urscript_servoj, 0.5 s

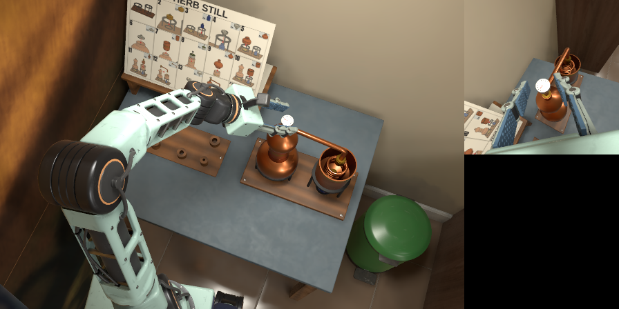R joints -34 22 -42 122 -60 30 -67, 510 -205 374, 31 -67 -68, -91 -42 0, 53. Torso joints 417. Base. Camera -2 -159 1416, 36 6 -93, 16 -99 0
servoj([-0.5939, 0.3833, -0.7391, 2.1297, -1.0500, 0.5310, -1.1757])
rq_move(158)
set_torso([0.417])
set_base([0.000, 0.000, 0.0000])

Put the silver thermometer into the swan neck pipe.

servoj([-0.6470, 0.2261, -0.7034, 2.1097, -0.9895, 0.7155, -1.2948])
rq_move(60)
